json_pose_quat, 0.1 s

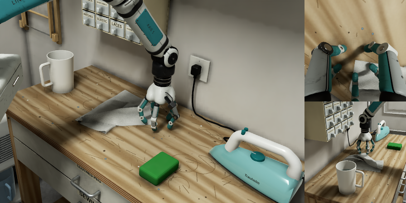R 568 372 21, -1 -1 -100, -77 64 0, 78, tips 0 -47 147, 45 -14 147, 28 38 146, -28 38 146, -45 -14 146. Camera 412 -636 676, 11 86 -49, 99 -9 7
{"arm": {"position": [0.568, 0.372, 0.021], "rotation": [0.004, 0.424, -0.906, 0.001], "gripper": 0.078, "thumb": [0.000, -0.047, 0.147], "index": [0.045, -0.014, 0.147], "middle": [0.028, 0.038, 0.146], "ring": [-0.028, 0.038, 0.146], "little": [-0.045, -0.014, 0.146]}}

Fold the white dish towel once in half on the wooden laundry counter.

{"arm": {"position": [0.568, 0.372, 0.014], "rotation": [0.002, 0.423, -0.906, 0.001], "index": [0.045, -0.014, 0.146]}}
